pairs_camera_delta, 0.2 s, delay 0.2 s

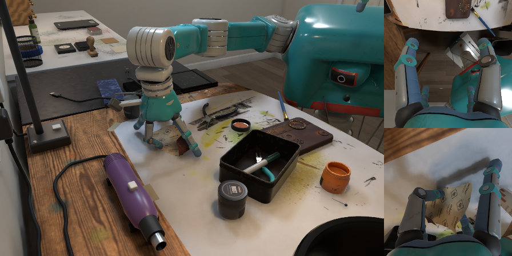R -59 27 647, 6 80 60, 59 -52 62, 25, tips 0 -18 120, 87 0 116, 0 21 122, -86 0 116. L 414 -237 582, -1 86 52, -97 -14 22, 126, tips 0 73 123, 73 0 123, 0 -73 123, -73 0 123. Camera 369, 1 -86 -52

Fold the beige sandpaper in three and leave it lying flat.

R: position x=+1 y=+0 z=+1 rotation rx=-4.2 ry=-1.2 rz=+3.0 grip=-1 thumb thumb_x=+0 thumb_y=-2 thumb_z=+2 index index_x=+4 index_y=+0 index_z=-3 middle middle_x=+0 middle_y=-3 middle_z=+0 ring ring_x=+0 ring_y=+0 ring_z=+0 | L: position x=-1 y=+0 z=+0
